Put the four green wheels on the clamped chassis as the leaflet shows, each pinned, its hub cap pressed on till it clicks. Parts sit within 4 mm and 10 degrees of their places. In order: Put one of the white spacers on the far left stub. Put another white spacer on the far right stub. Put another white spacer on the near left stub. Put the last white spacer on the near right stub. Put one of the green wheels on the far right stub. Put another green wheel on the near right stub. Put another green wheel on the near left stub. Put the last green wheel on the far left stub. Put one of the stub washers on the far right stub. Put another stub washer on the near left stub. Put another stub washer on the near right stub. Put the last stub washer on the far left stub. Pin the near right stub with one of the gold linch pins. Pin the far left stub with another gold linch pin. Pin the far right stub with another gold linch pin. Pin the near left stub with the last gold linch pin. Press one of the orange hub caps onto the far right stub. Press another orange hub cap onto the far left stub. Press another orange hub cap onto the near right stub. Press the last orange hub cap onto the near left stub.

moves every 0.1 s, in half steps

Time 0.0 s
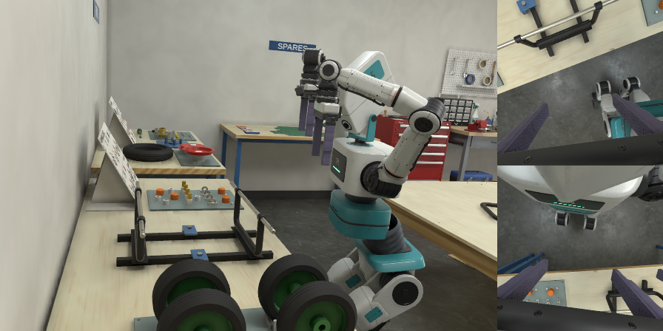C513 R557551643500600500506500400128e587511707 L561561577500600500495500600128e628520555

hold
R500496500 L500496500
R500486500e500486500 L500486500e500486500
R500474500e500472500 L500474500e500472500
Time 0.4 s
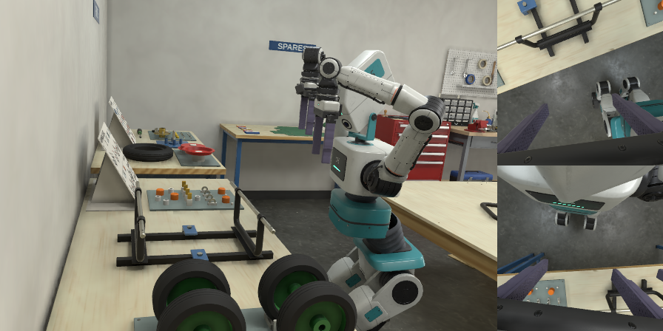C513 R557549643500600500506500400128e587510707 L561559577500600500495500600128e628519555

R500464500e500462500 L500464500e500462500
R500454500e499460497 L500454500e499458502
R500450500e500460496 L500450500e498456503
R500456500e499460497 L500456500e499458502
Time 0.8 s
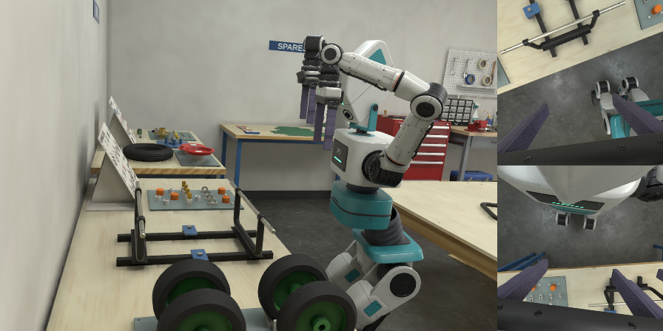C513 R557538644500600500506500400128e587501706 L561549577500600500495500600128e628510556

R500458500e499460497 L500458500e500460500
R500460500e500460500 L500460500e500460500
R500462500e500460500 L500462500e500460500
R500460500e500460500 L500462500e500460500
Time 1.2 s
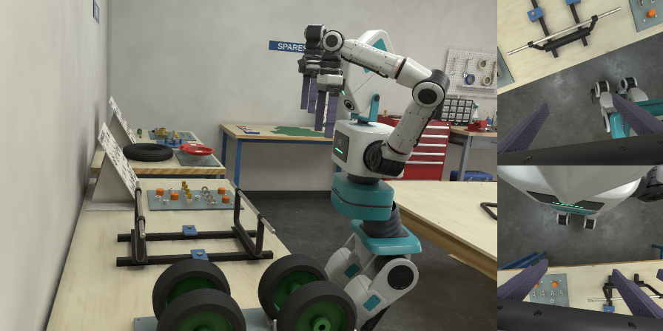C513 R557531643500600500506500400128e587492706 L561541577500600500495500600128e628501556

R500460500e500460500 L500460500e500460500
R500462500e499460502 L500460500e500460500
R500460500e500460500 L500460500e500460500
R500460500e500460500 L500460500e500460500
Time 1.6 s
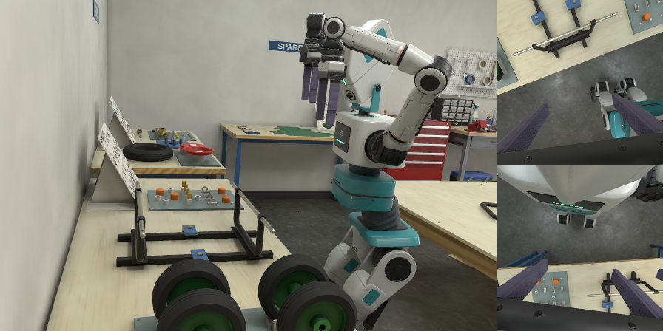C513 R557520643500600500506500400128e587483706 L561531577500600500495500600128e628492556

R500462500e500460500 L500462500e501460498
R500462500e499460502 L500462500e501460498
R500468500e500458504 L500468500e502462497
R500478500e501464505 L500478500e503470495
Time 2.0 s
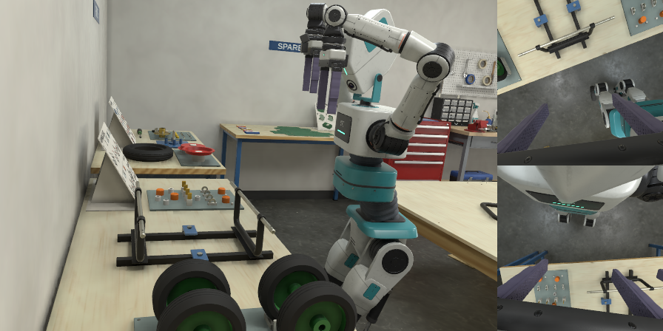C513 R557514644500600500506500400128e587474706 L561524577500600500495500600128e628483555

hold
hold
hold
hold
hold
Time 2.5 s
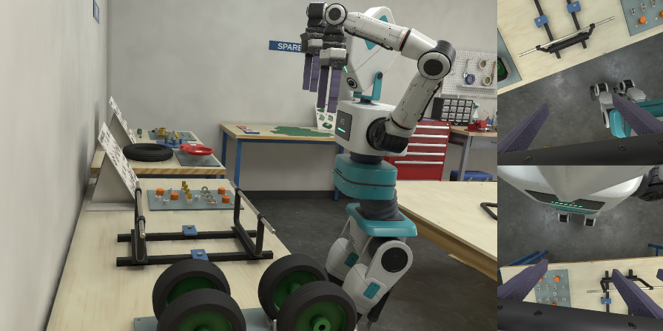C513 R557512644500600500506500400128e587472707 L561523577500600500495500600128e628482555

B500500501
B500500507
B500500519
R501500498 B500500533
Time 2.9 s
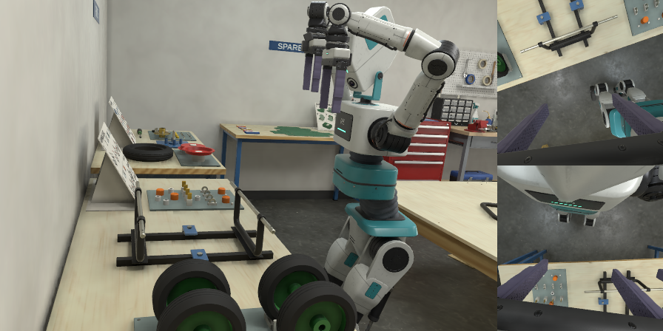C513 R557512641500600500510500400128e586472706 L564523575500600500491500600128e631481555

B500500545
L503500499 B500500556
L503500500 B500500564
R501498498 B500500569
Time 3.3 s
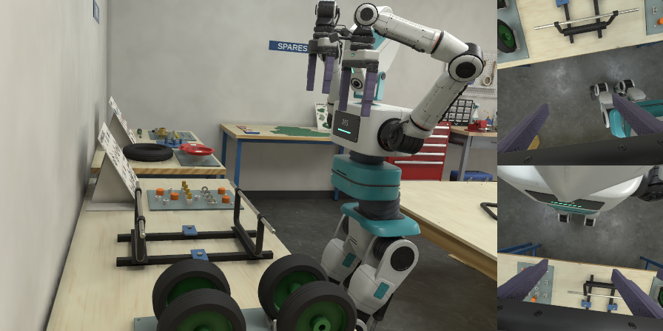C513 R562512630500600500524500403128e579472698 L579523566500600500476500597128e649482556

L501498499 B500500572
B500500573
B500500571
B500500566
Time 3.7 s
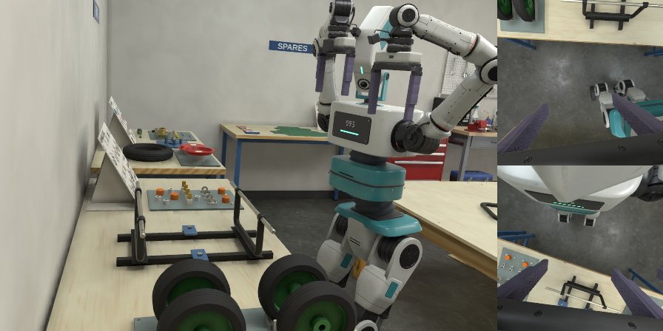C513 R571512615500600500545500411128e573472685 L602523556499600500455499589128e672482563

B500500559
B500500549
L498500501 B500500538
B500500525
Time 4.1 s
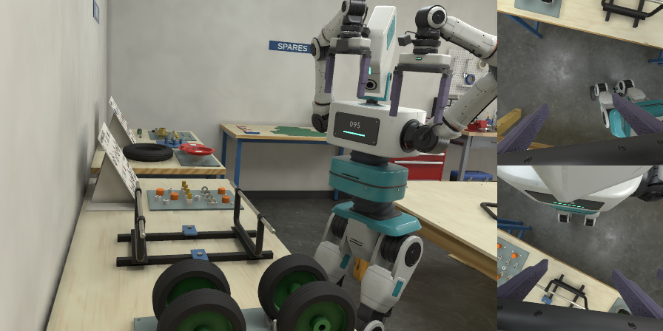C513 R580512606500600500559500420128e570472676 L620523553499600500441499581128e687482571

R498500501 B500500511
L497500499 B505500502
B516500499
B529500500
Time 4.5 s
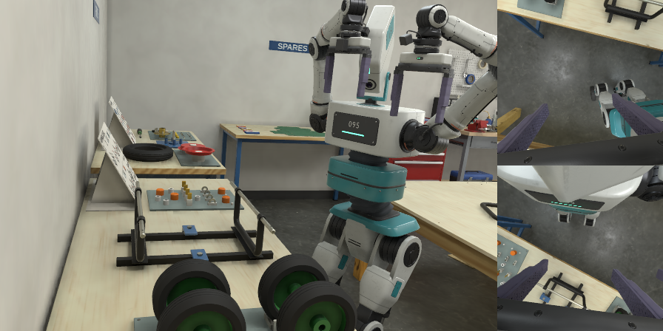C513 R577512603500600500560500420128e568472673 L617523551499600500440500580128e686482570

R494502496 L494502496 B541500500
B550500500
B557500501
B561500501
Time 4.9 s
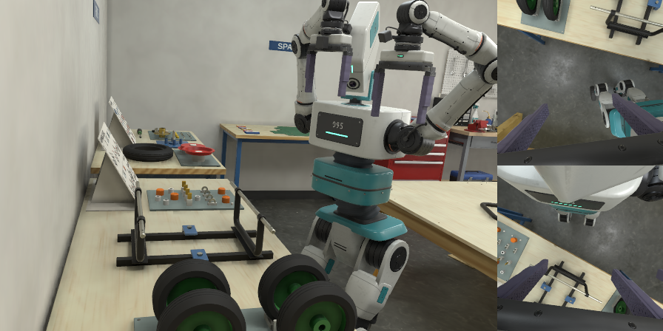C513 R561512591500600500560500420128e551472661 L601523539499600500440500580128e669481557

B562500501
B559500500
B555500500
B548500500
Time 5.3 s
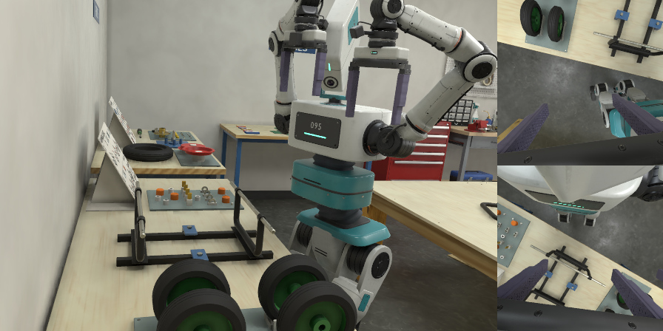C513 R537512573500600500560500420128e529472645 L578523521500600500440500580128e648481542

B538500501
B526500501
B514500500
B504500497
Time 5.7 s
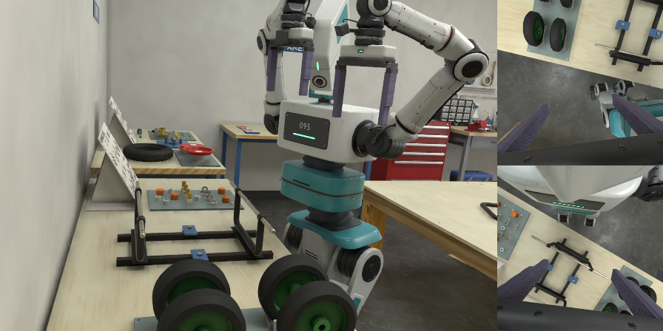C513 R529512567500600500560500420128e519472637 L570523515500600500440500580128e638481534

B499500490
B499500479
B500500467
R496502500 B500500456
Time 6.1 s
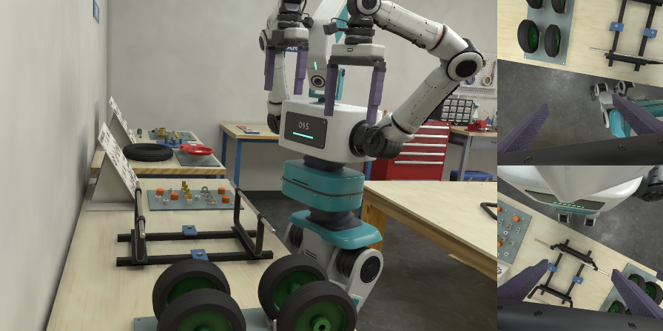C513 R526512572500600500554500416128e520472641 L562523516500600500446500584128e633481531

B500500447
L498500501 B501500440
B501500434
B500500428
